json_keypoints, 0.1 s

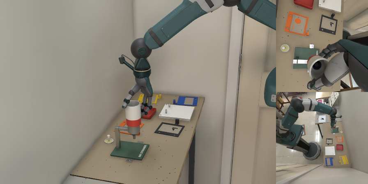R 571 359 186, 24 55 -80, -32 -73 -60, 74, tips 15 -1 124, 24 88 126, 7 88 125. Camera -66 1324 743, 50 -78 -39, -85 -52 -4
{"arm": {"points": [542.4, 292.9, 282.1, 585.9, 393.5, 214.4, 556.1, 324.8, 158.0], "thumb": [14.5, -0.6, 124.3], "index": [23.9, 88.2, 125.6], "middle": [6.6, 88.2, 125.3]}}

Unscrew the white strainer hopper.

{"arm": {"points": [545.5, 292.5, 281.4, 583.0, 388.2, 208.6, 560.5, 330.9, 162.3], "thumb": [15.6, 17.0, 124.2], "index": [22.9, 85.4, 125.5], "middle": [6.6, 83.5, 124.3]}}
